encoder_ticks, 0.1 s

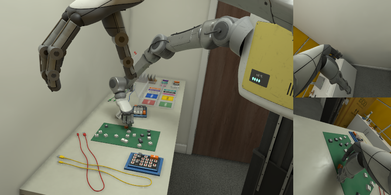R joints 9 75 -73 45 -23 70 21, 269 -671 25, 0 -1 -100, -2 100 -1, 15, tips 16 29 122, 18 72 124, 6 47 80, -11 44 71. L joints 90 42 -59 106 64 -97 78, 674 35 576, 0 0 -100, -100 0 0, 104, tips 9 10 133, 25 -112 135, 6 -113 135, -11 -113 131. Torso joints 882. Base. Camera 784 388 697, -47 -79 -39, -87 48 7
2147,2904,1217,2557,1786,2845,2283,15,16,29,122,18,72,124,6,47,80,-11,44,71,3069,2525,1380,3259,2777,943,2939,104,9,10,133,25,-112,135,6,-113,135,-11,-113,131,882,0,0,2048

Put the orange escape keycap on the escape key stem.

2149,2901,1216,2556,1782,2841,2284,15,16,29,122,18,72,124,6,47,80,-11,44,72,3069,2524,1380,3259,2776,943,2939,104,9,10,133,25,-112,135,6,-113,135,-11,-113,131,882,0,0,2048
